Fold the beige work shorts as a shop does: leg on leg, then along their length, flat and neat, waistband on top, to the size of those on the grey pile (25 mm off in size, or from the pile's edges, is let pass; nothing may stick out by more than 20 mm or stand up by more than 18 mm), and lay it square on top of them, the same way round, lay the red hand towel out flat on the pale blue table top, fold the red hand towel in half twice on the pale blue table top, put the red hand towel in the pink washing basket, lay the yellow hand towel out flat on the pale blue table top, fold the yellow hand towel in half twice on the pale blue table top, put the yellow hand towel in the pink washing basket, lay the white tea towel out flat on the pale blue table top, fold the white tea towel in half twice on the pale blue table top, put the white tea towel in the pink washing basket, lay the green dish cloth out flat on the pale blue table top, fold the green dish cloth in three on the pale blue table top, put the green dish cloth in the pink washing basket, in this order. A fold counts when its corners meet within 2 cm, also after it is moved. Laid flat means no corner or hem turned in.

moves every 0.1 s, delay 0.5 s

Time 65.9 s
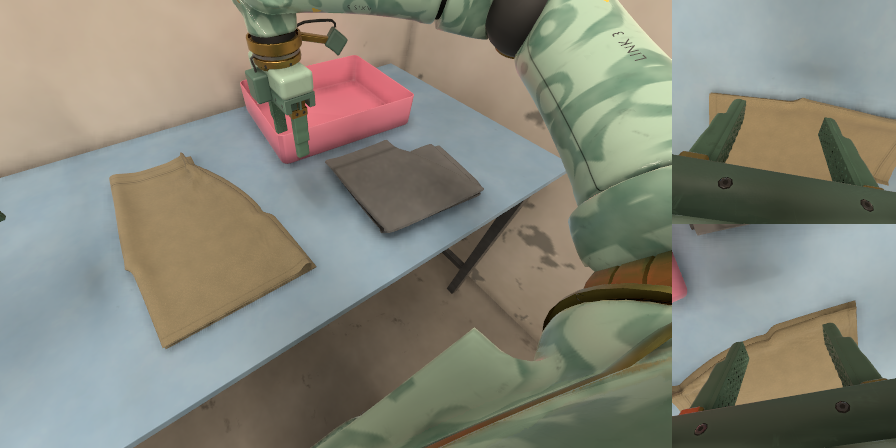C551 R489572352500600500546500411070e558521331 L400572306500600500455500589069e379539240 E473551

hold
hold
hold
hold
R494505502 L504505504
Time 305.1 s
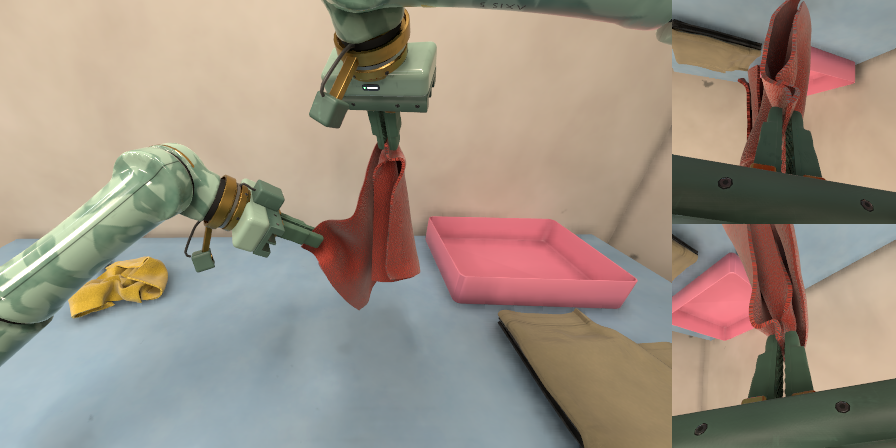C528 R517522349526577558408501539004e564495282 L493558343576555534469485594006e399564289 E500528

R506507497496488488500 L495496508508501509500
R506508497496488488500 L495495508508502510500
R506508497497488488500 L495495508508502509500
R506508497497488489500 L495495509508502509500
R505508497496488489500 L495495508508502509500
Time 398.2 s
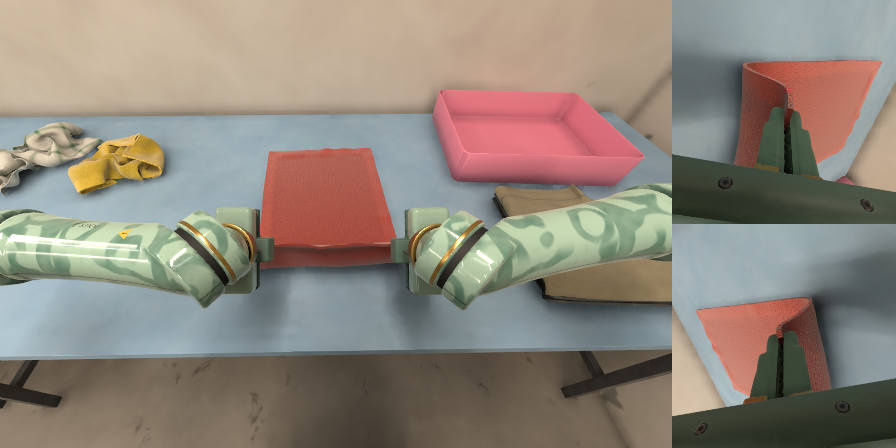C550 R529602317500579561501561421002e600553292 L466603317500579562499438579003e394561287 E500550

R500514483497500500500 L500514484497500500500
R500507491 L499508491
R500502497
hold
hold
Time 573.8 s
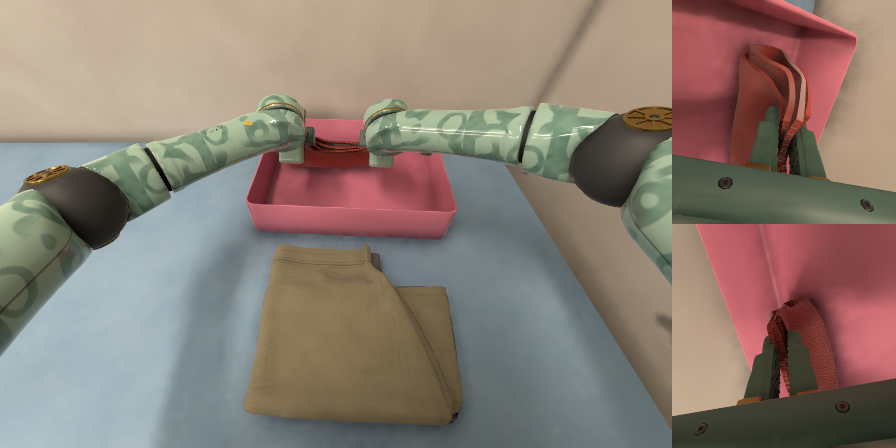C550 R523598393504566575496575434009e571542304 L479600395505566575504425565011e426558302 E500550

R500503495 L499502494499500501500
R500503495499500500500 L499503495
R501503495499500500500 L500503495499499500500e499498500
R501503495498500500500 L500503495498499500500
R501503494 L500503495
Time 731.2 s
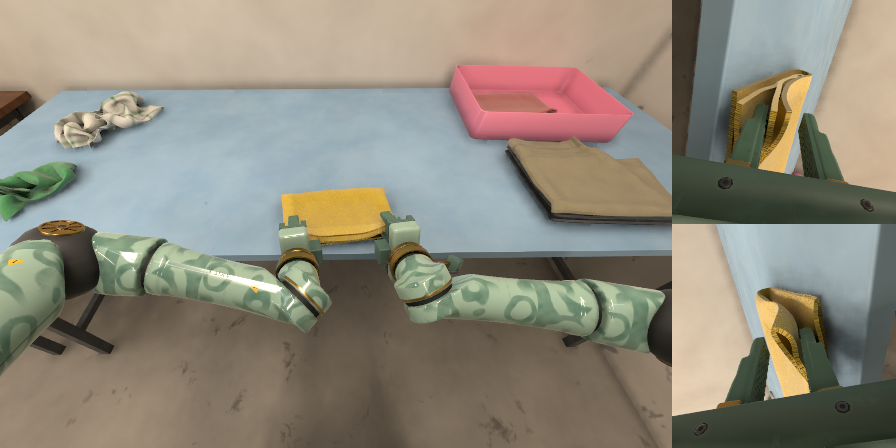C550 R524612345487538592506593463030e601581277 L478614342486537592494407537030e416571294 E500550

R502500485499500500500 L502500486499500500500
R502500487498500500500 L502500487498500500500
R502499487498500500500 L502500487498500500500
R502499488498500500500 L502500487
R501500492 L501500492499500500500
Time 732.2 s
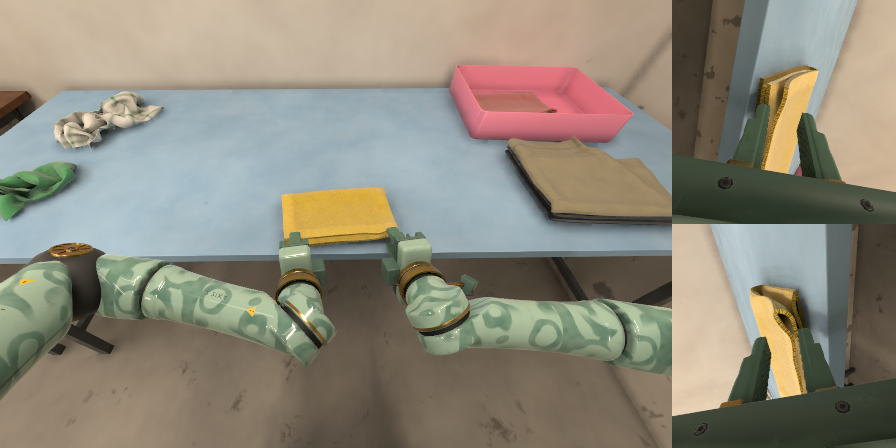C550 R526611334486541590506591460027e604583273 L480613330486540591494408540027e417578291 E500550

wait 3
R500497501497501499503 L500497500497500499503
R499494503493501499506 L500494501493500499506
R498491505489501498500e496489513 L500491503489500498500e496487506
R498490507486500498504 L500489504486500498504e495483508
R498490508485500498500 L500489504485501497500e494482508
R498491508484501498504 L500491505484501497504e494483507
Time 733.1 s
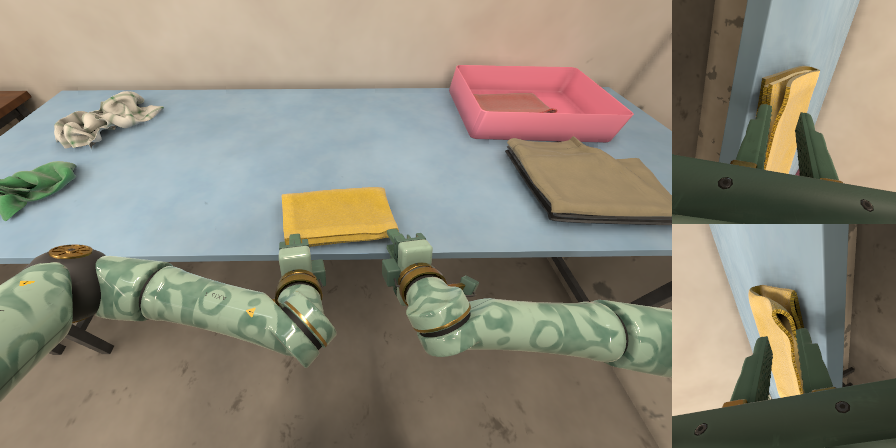C550 R526611334487542590506591458027e604583273 L480613330487542590494409542027e416578290 E500550

R498492508484501498500 L500492506484500497500e495483506
R498494508484501498503 L500494506484500497503
R498498509484501498500 L500497507484501498500
R497501510484500497500 L500500508484501498500
R497502511484500497500 L499501509484500497500
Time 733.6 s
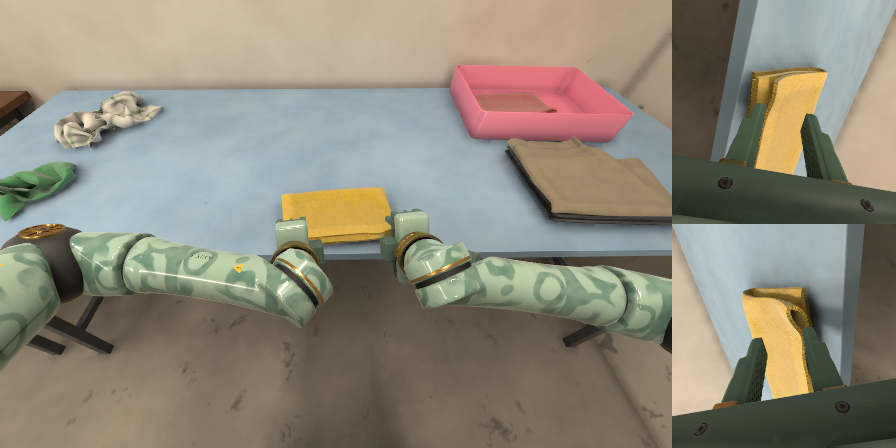C550 R525606337490563577509577437038e601577280 L480608332489563577491423563038e413570294 E500550

R497502511484500498504 L499501511484500497504
R497502513484500498500 L499501513485500497500
R497502514484500498503 L499502514485500498500
R497502513484501498500 L498502514484500498500
R498502513484501498500 L499501514484500497505
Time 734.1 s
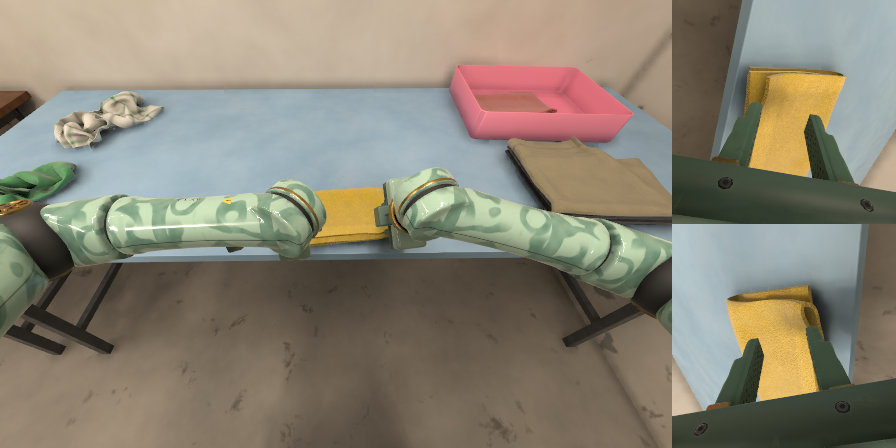C550 R524606343494583555511556418041e595571289 L480607336493583555489445583041e412564296 E500550

R498502512484500498500 L499501513485500497500
R498503511485500498500 L499503511485500497500
R499508510486500498500 L499509509486500498500
R500514508487500498503 L500514508487500498500
R501517505490500499500 L500517506490500498500
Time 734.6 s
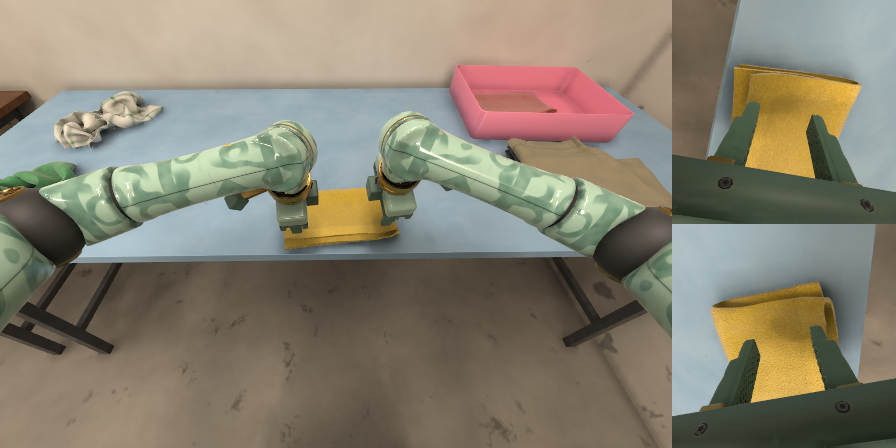C550 R522607350497596528512528405048e584564296 L479608344496596528488472595050e415561298 E500550

R501515503493500499500 L500515503493500499500
R500508501 L500508501
R500502500499500500497 L500502500
hold
L500499499500500500500
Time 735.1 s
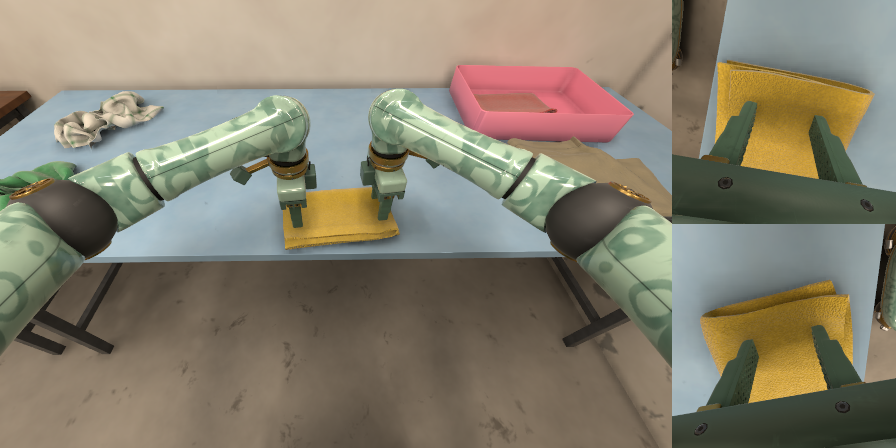C550 R521613355500600503513503401051e571562301 L479614349500600503487497599050e424561300 E500550

hold
hold
hold
R500499499501500500503
R500500499 L500500500
R500501499 L500501500
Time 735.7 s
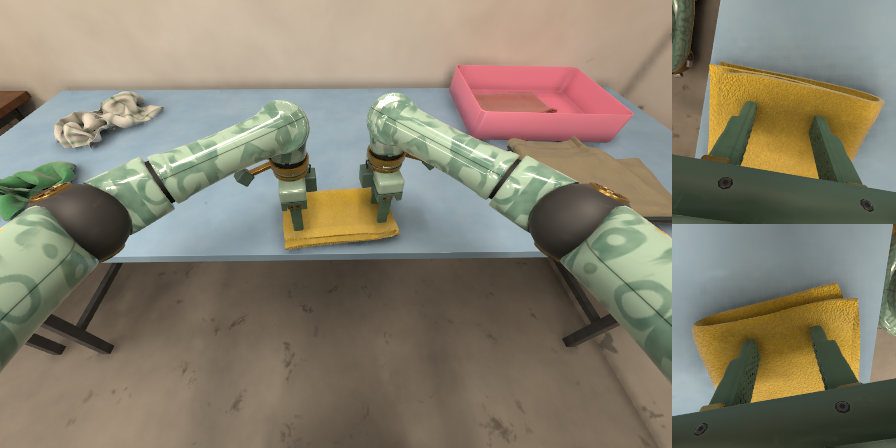C550 R521615356500600500513500401048e569562301 L479616349500600500487500599050e425562300 E500550

R500502500500500500497 L500502499
R500502500 L500502499
R500502499 L500503499
R500502499
R500502500 L500502500
R500502500 L500502500
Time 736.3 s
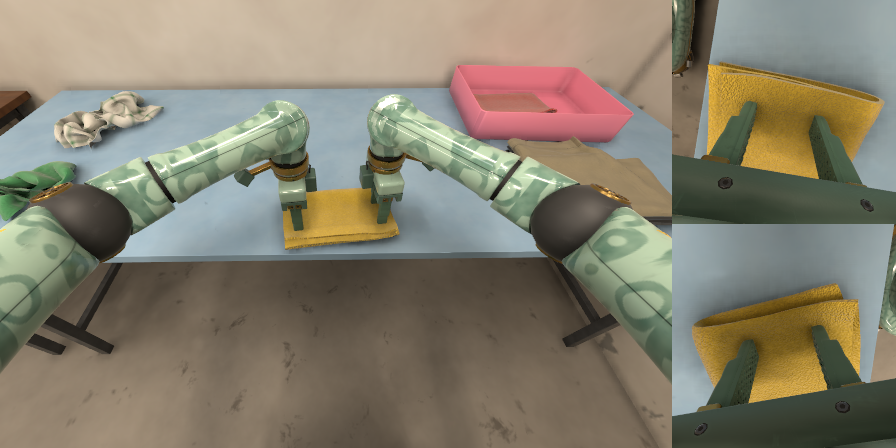C550 R522616356500600500513500401048e569563301 L479617350500600500487500599050e425562300 E500550

hold
hold
R500501499 L500502499
hold
R500502500
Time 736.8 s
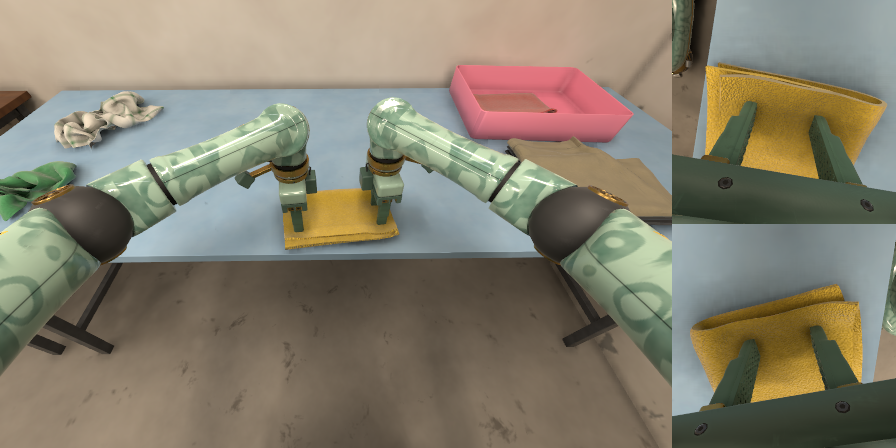C550 R522617356500600500513500401048e569563301 L479618350500600500487500599050e426563300 E500550

hold
hold
L500502500
hold
hold
R500501499
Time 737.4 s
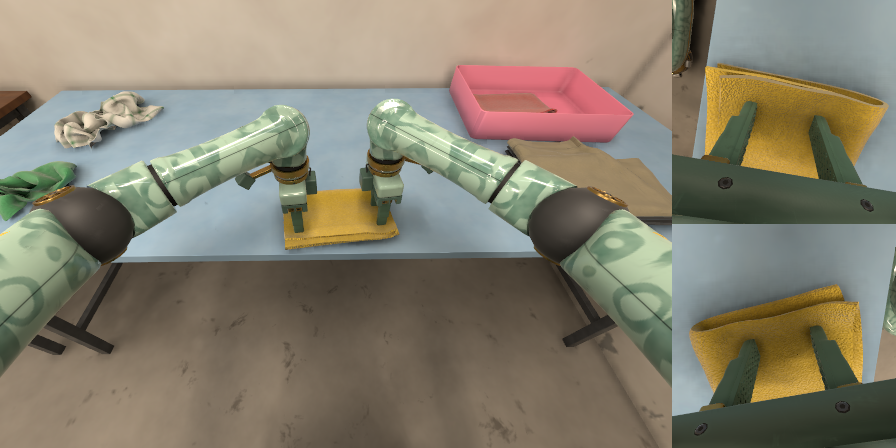C550 R522617356500600501513501401048e569564301 L479618350500600500487500599050e426563300 E500550

R500502498 L500502499
R500502497500501500500 L500502498
R500502495 L500501496500501500500
R500502493499502500503 L500502495500502500500
R500502492 L500502494500502500500
R500501492500502500497 L500502495
R501502492 L499502495499502500500
R501502493500501500500 L499502495
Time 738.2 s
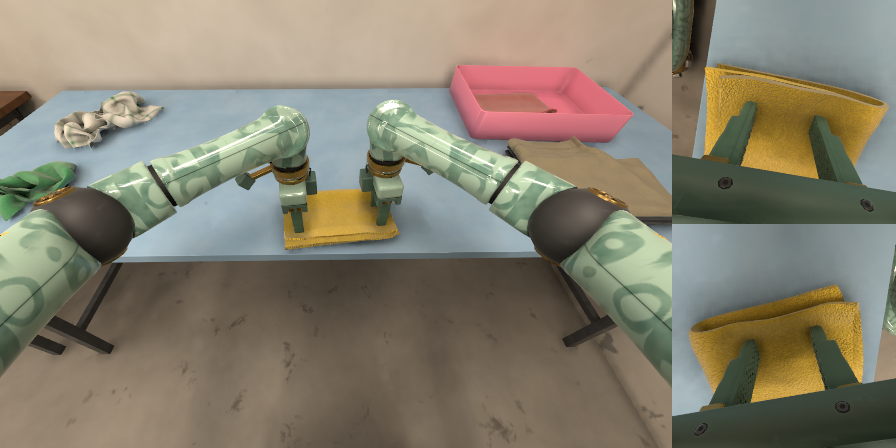C550 R521617355500600501512501401048e570564300 L479618349500600501487499599050e425563300 E500550

R500502493499502500500 L499502494500502500500
R500502492 L500502494
R500502492500502500500 L500502494500501500500
R501502492500502500503 L500502495499502500500
R501502492 L499502495
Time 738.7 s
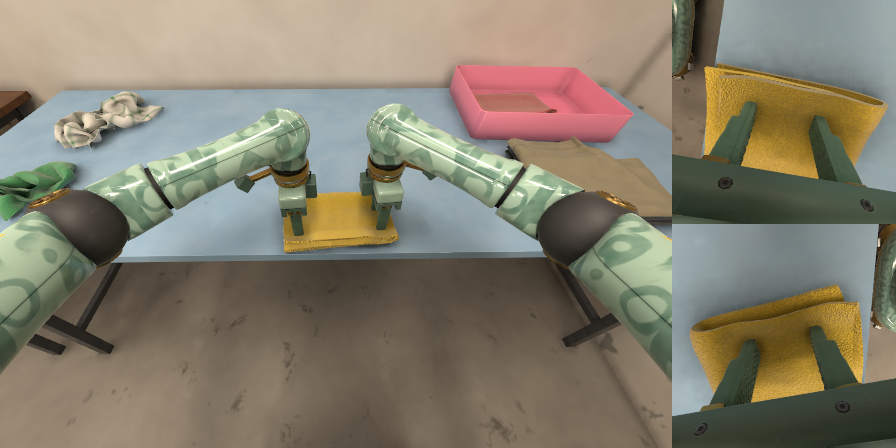C550 R521617352500600501510501400047e572564300 L479619347500600501490499600050e424564300 E500550

R500503492499501500500 L499502495
R500502492 L499502494500502500500
R500502492499502500500 L500502494
R500502492 L500503494
R501502492500502499500 L500502494499502501500
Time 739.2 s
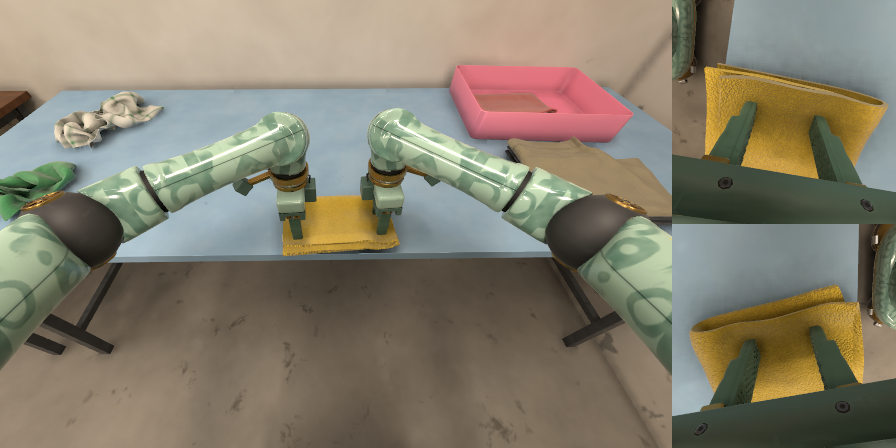C550 R521617349500600501506501400047e575565299 L479619345501600501493499600050e422564299 E500550

R501502492 L499502494
R501502492500501500500 L500502494500502500500
R500502492499501500500 L500503495500502500500
R500502492499502500500 L500503495
R500502493 L499502495499501500500
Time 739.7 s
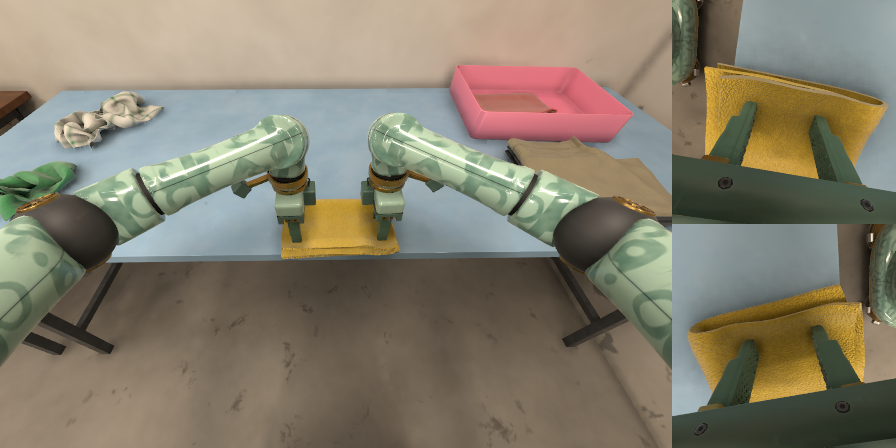C550 R521617345500600500504500400050e577565298 L479619343501600501495499600050e421564299 E500550

R501503495 L499502495499501500500
R501502497
hold
hold
R500495499 L499495499
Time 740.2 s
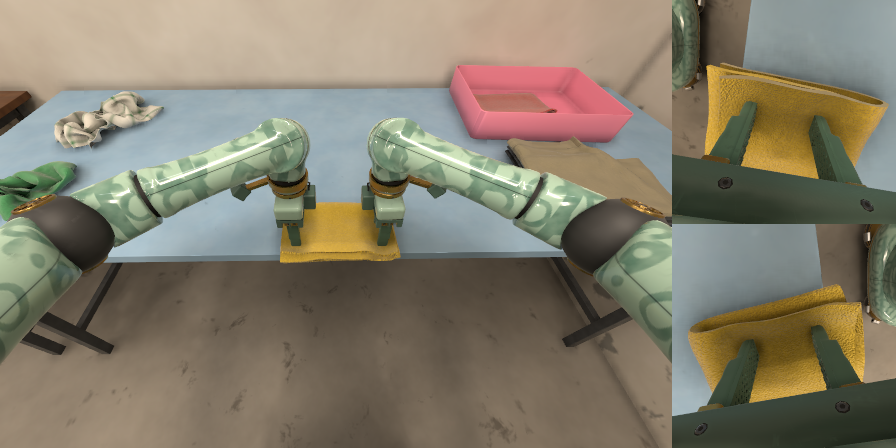C550 R522617341500600501501501400050e579565298 L479619341500600501498499600050e419565298 E500550

R500487499500501500500 L499488499
R500483498502501500500 L499484499501501500500
R501483498504500500500 L499483499504501500500
R501488495509500500500 L499488496510500501500
R500493490514500500503 L499494492514500501503
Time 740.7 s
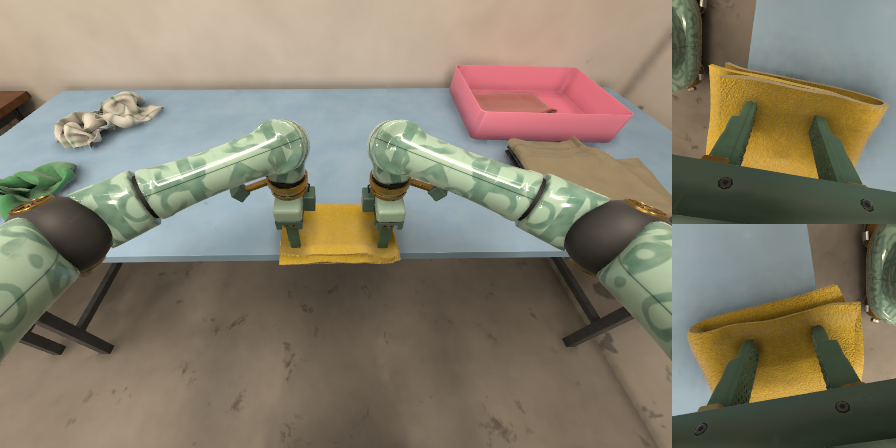C550 R522617341500600500501500400050e580565298 L479618340500600501499499600050e419565298 E500550

R500496485516500500500 L499497485516500501500
R500496481517500500500 L498497481517500501503
R500496480517500500500 L499497479517500500500
R500497480517499500500 L499497480517500500500
R500498483516499500500 L500498483516500501500
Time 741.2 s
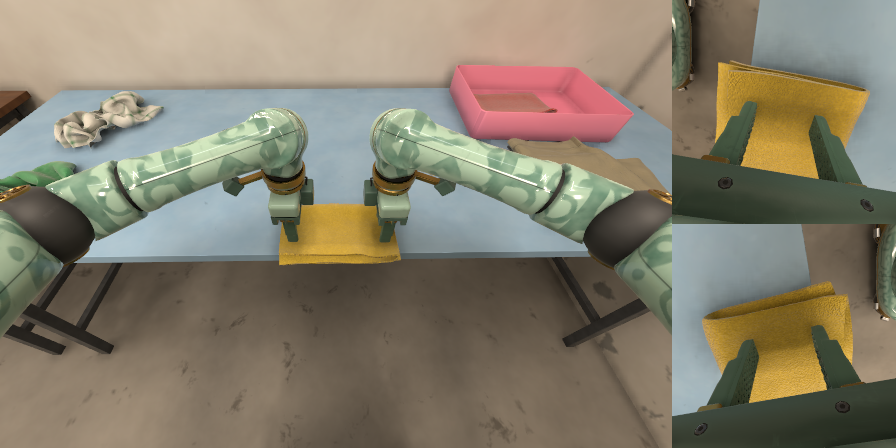C550 R522610338500599513500513401053e585562297 L479611338500599513500487599051e414561297 E500550

R500498486516500500503 L500499486516500501500
R500499489517500500500 L500500489516500500500
R500501490517500500504 L499502491517500500503
R499503491517500500500 L499504492517500501500
R499505492516500500500 L500506492517500501500
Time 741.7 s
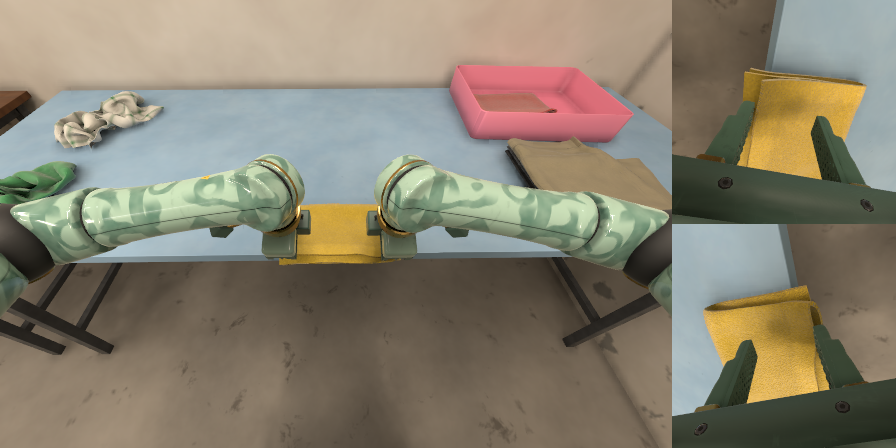C550 R522609329500591540501540409053e592565293 L478610329500591540500460591054e407563294 E500550

R500507492516500500500 L501507492517500501500
R500507492517500500500 L500508493517500500500
R500507493517500500500 L500508494517501500500
R499507494517499500504 L500508495517501501505
R500508496517499500500 L500507495517500501500
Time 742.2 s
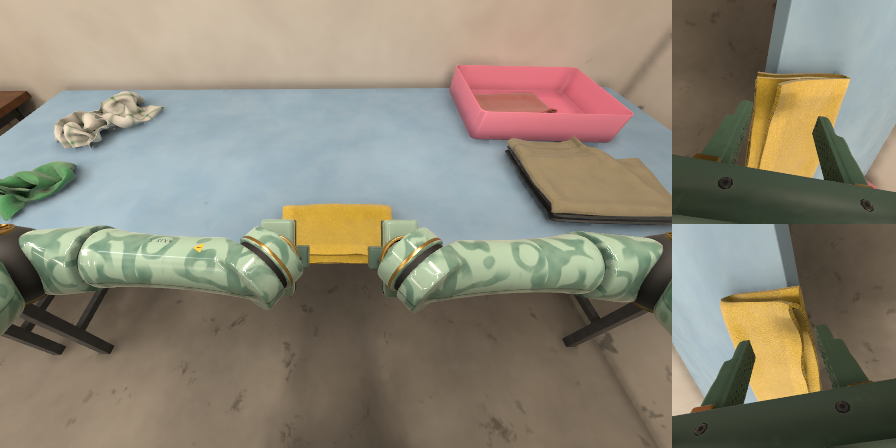C550 R522610324500573568500568427057e594572288 L478611323499573568500432573057e405571290 E500550

R500508496517500500505 L500507496517500501504
R500508496517500500500 L500508496517500500500
R499508496517500500503 L500509497517500500504
R499509496517500500500 L500510497517500500500
R500509497516500500500 L500510497516501501500
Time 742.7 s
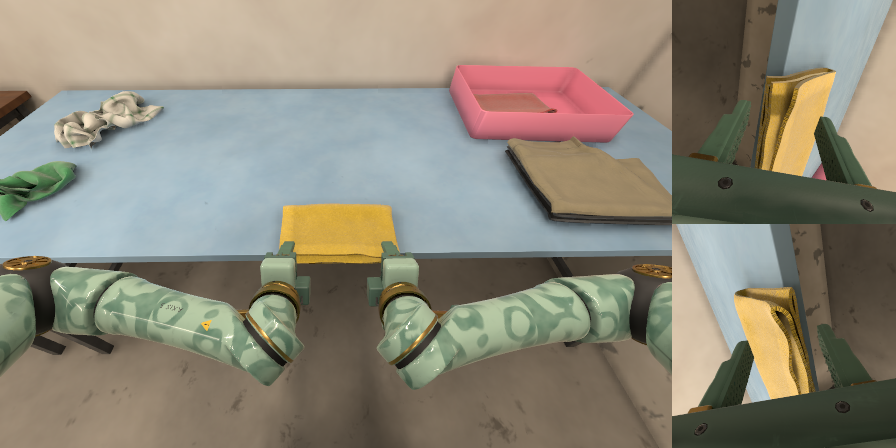C550 R522614320500549587500587451061e593581283 L478615320500549587500413549062e407580285 E500550

R500508498514499500500 L500508498513501501500e508508497
R500506498510499500500 L500506499510500500500e507506498
R500503499505500500500
L500501499
L500500499500500500500
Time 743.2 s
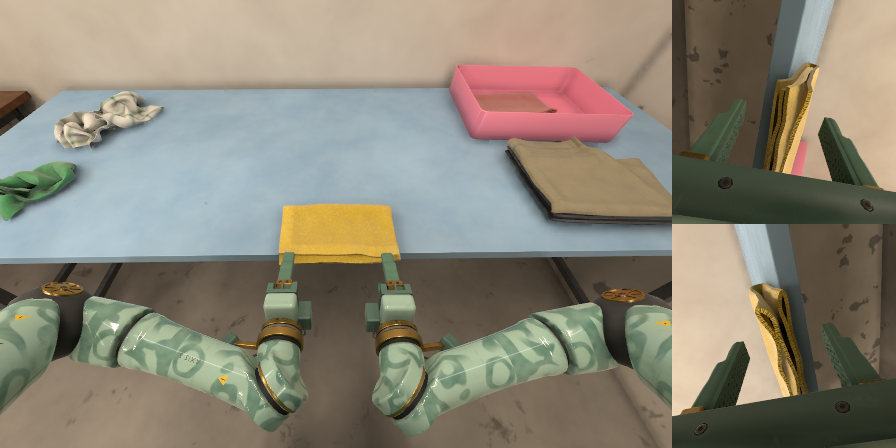C550 R522619319500520598500598480068e590589279 L478621318500520598500402520069e410588281 E500550

hold
hold
R500497502 L500497502
R500495504 L500494504
R500493507 L500493507
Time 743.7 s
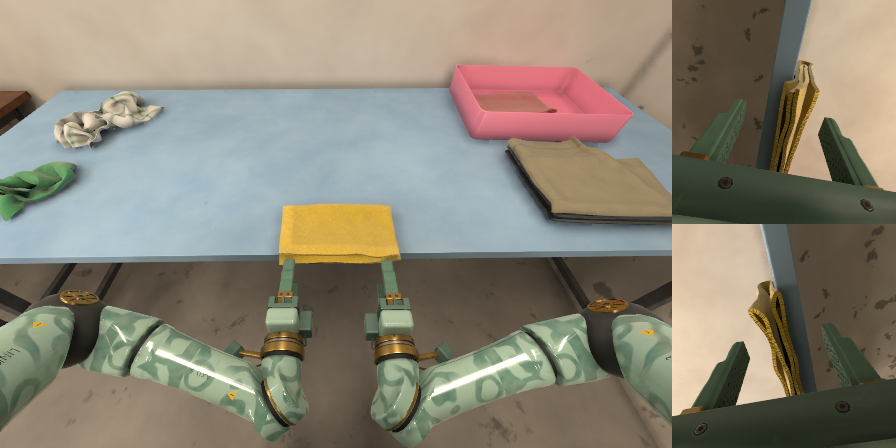C550 R522621319500511599500599489068e588590278 L478622318500511599500401511069e413590280 E500550

R500493510500499501500 L500493510
R500495513e500489510 L500495513
R501498515 L500497514
R500499516 L500499515
R500499515500500500497 L500499515500500500497
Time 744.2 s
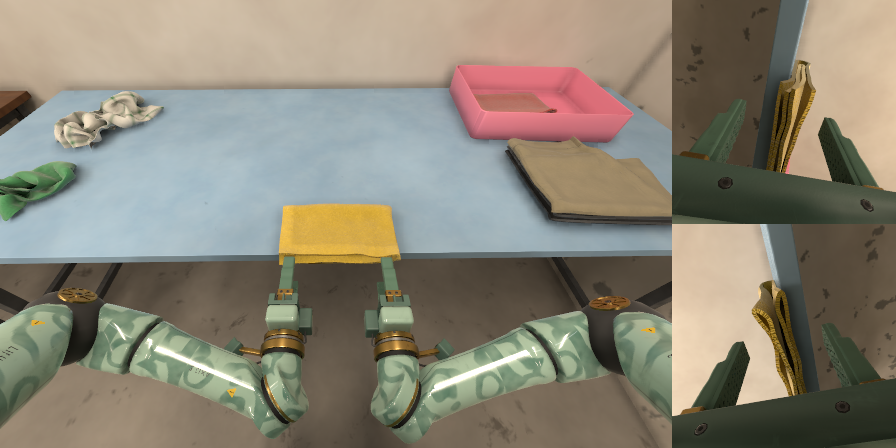C550 R522620320500511599500599489068e588590278 L478621319500511599500401511069e412589281 E500550

R500499510 L500498511501500500500
R500498505501500500489 L500498506501500500488
R500496501 L500497500501500500500
R500495499502500500488 L500495498501500500489
R500496498 L500496497
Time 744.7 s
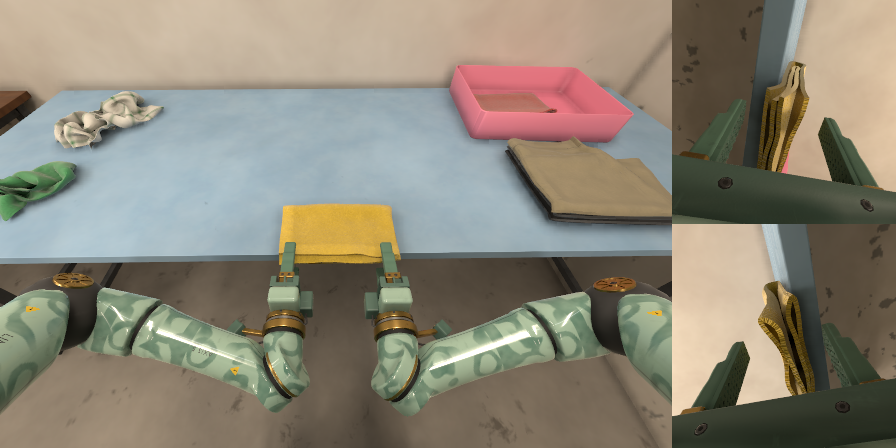C550 R522618328499511599500599489065e588585283 L478619328500511599500401511066e413585285 E500550

R500498497499500500495 L500498498500500500494
R500499499494500500500 L500499499495500500500e499494504
R500500501490500500496 L500500501489500500496e497489507
R501501503486500499500 L500500503485500500500
R501501503483500499500e505486508 L499501503484499499500
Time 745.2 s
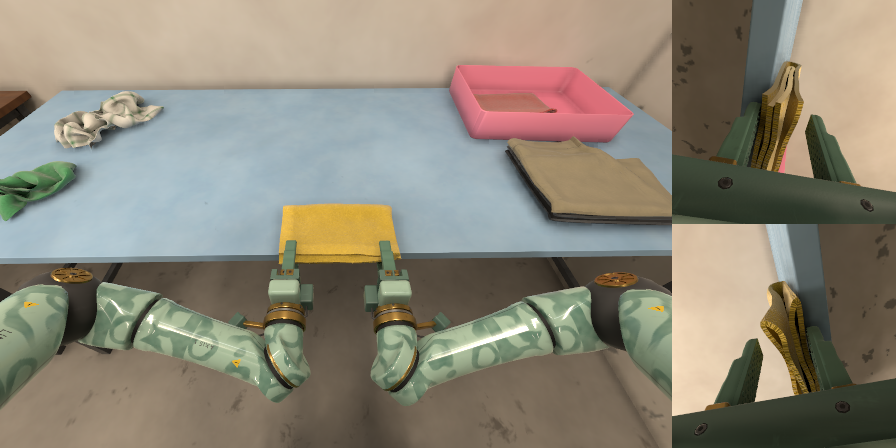C550 R522616329499509600500600491042e588584283 L478618329500509600500400509043e412584285 E500550

R500500503483500500500 L500500503483499499500
R500500503483501500496 L500500502483500500496e495483508
R500500503482501500500 L500499502483500500500
R500500502482500500500 L500499502483500499500
R500499502483500500500e503482508 L500499503482500499500
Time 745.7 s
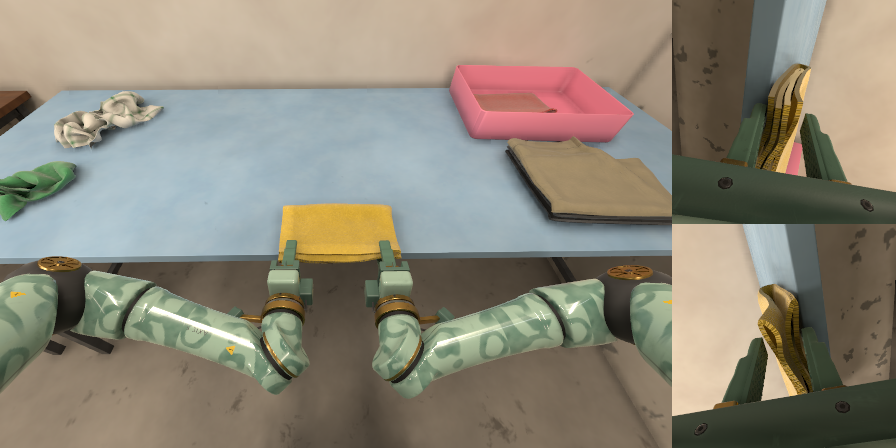C550 R522616330499528596500596472033e591580286 L478618329499528596500404528033e410579287 E500550

R501499503483500499500 L500498502482500499500
R501498503483500499500 L500497502483500500500
R501498503483500500497 L500498503483500500497
R500498503483500500500 L500498503483499500500
R500498503482500500500 L500497503483499499500
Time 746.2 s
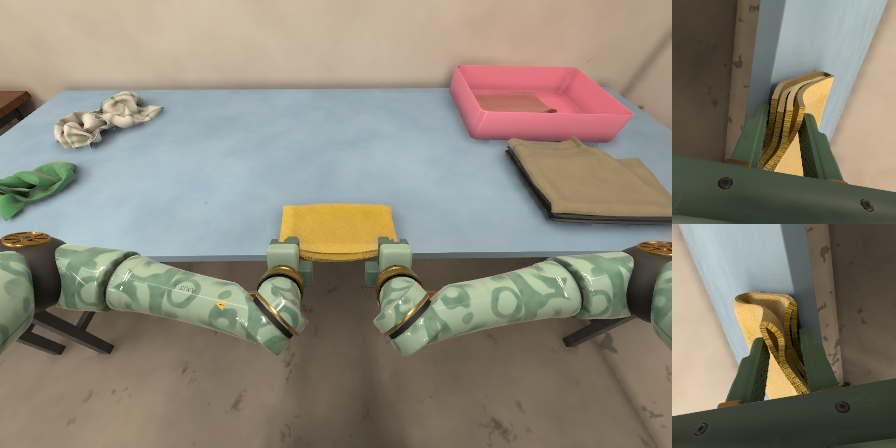C550 R522617331499557582500582443029e593572289 L478618331500557582500418557029e407571291 E500550

R500498503482500500500 L501496502482500499500e500482507
R501498503483500500500 L500497503482500499500
R501497503483500499500 L500497503483500500500
R500497504483501499500 L500497503483500500500
R500497504483501500500 L500496503483500499500
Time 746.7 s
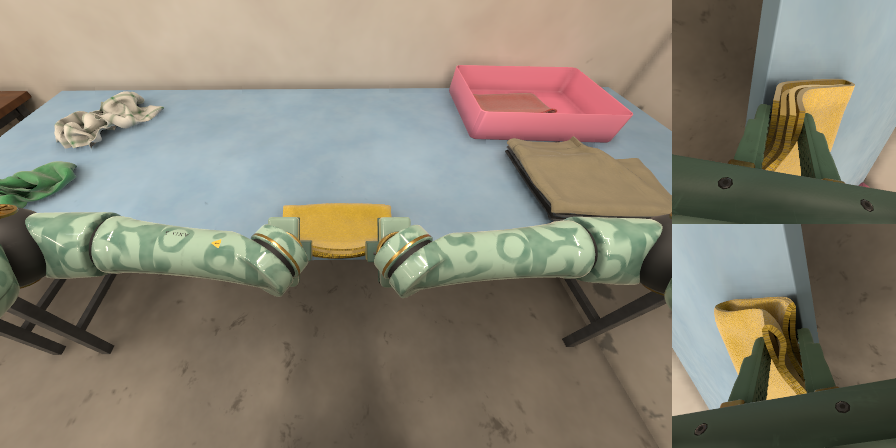C550 R522616333499578563501563422026e594565292 L478617332499578563500437578026e407564294 E500550

R500497503483500500500 L500496503483500499500
R501497503486500500500 L501496503486500500500
R500498502490500500500 L501497502490500500500
R500498501495500500500 L500498501495500499500
hold
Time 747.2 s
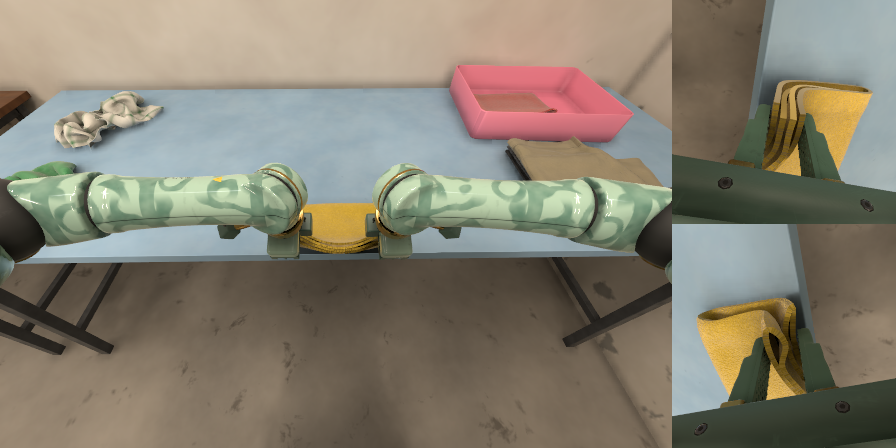C550 R522614335500595532500532405026e591557296 L478616334500595532500468595026e408556297 E500550

R500499499500500500500 L500500499500500500500
R500500499
hold
hold
hold
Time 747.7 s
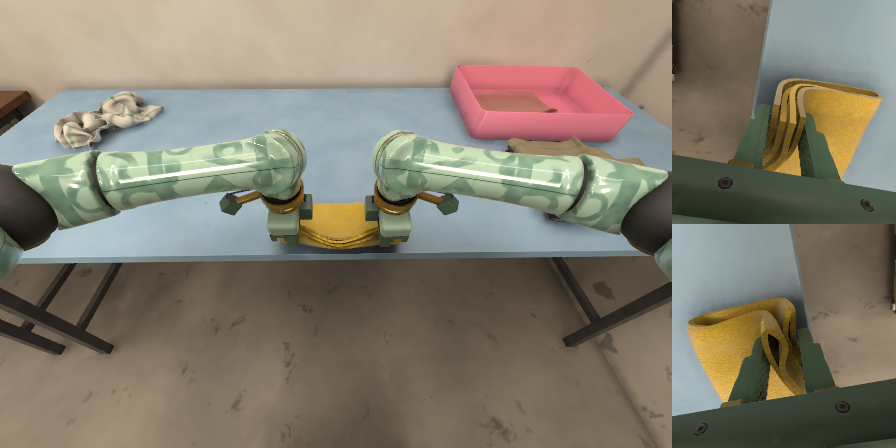C550 R522613336500598517500517402026e588555298 L478615335500598517500483598026e411554298 E500550

hold
R500499499500500500490 L499499499500500500490
R500499499500500500490 L499499499500500500490
R500499500500500500492 L500499499500500500492
R500499500500500500491 L500500500500500500491
R500499499500500500494 L500500500500500500494
R500500499500500500494 L500500499500500500494
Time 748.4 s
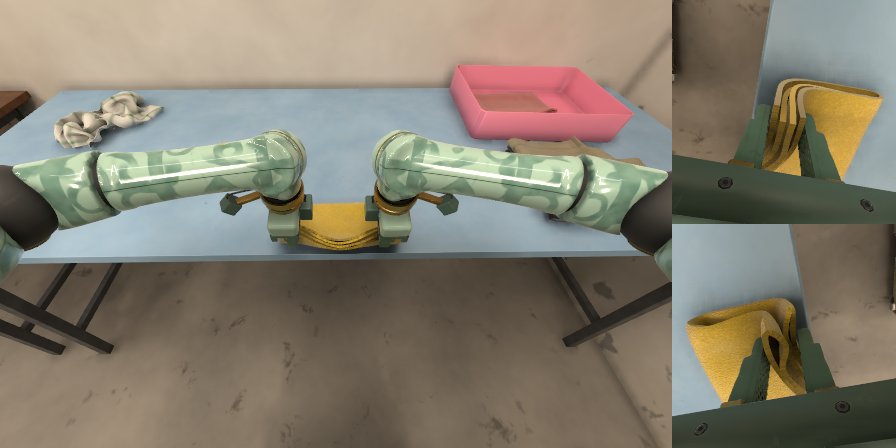C550 R522613336500599517501517401016e588555298 L478615335500598517500483598017e411554298 E500550

R500500499500500500495 L500499499501500500495
R500500500501500500495
R500499500501500500495
hold
hold
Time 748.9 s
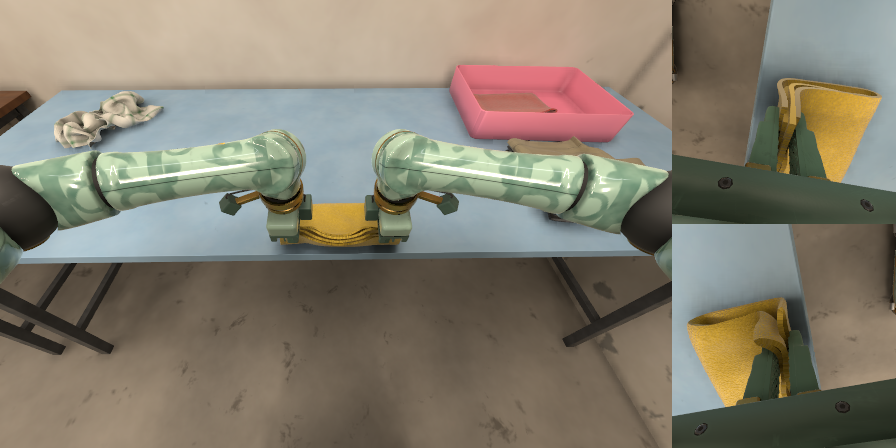C550 R522613336500599517500517401010e588555298 L478615335500599517500483599011e411554298 E500550

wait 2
R500493501502500500500 L500493502501500500500
R500485504503500499500 L500485505503500501500
R500477508505499499500 L500476508505500501500
R500471512506499500500 L500471511506500500500
R500469515507500500500 L500469514506500500500
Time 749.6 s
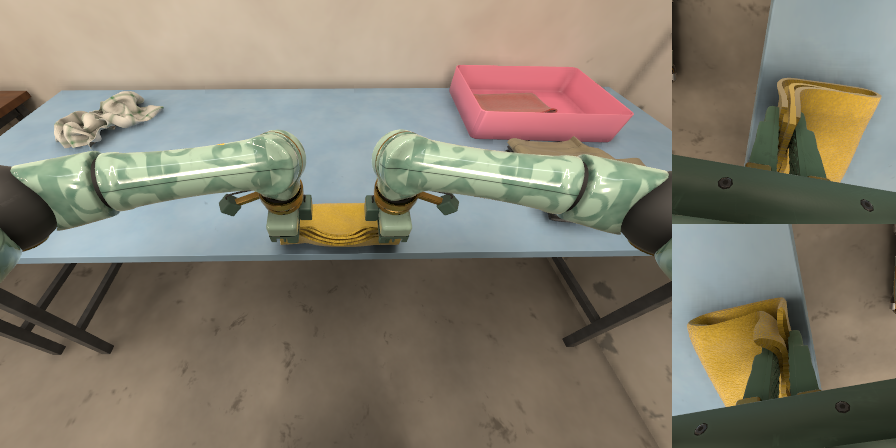C550 R522613336500598517500517402010e588555298 L478615335500598518499482598011e411554298 E500550

R500469517507500500500 L500469516506500500500
R500470517506500500500 L500470517506500500500
R500470517506500500500 L500470517506500500500
R500469515507500500500 L500469515507500500500
R499468512507500500500 L500469512507500500500
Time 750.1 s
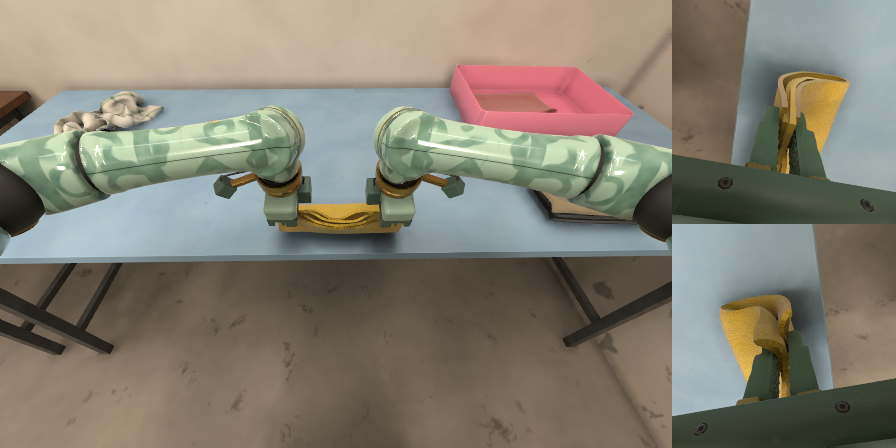C550 R522601341500597525501525403010e588548299 L478603340500597525499475597011e411547299 E500550

R500468510506500500500 L499467510507500500500
R500468510506500500500 L499467509507500501500
R500467509507500500500 L500467508506500501500
R500466508507500500500 L501466507506500500500
R500465506506500500500 L500465506507500500500
